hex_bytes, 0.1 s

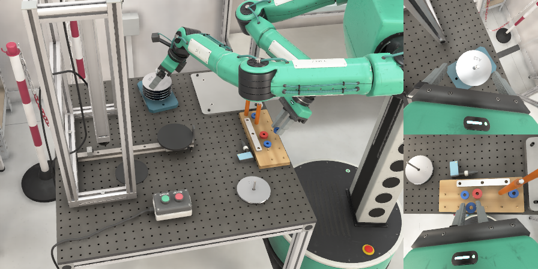R 300 1164 1189, -47 86 -19, -36 1 93, 25. L -101 1120 1390, -47 86 17, 34 0 94, 110. Base. Camera 1231, 3 71 70, 100 -4 0

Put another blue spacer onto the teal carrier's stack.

8A182D71D7F77F97FBD58797743730800800800000800800800
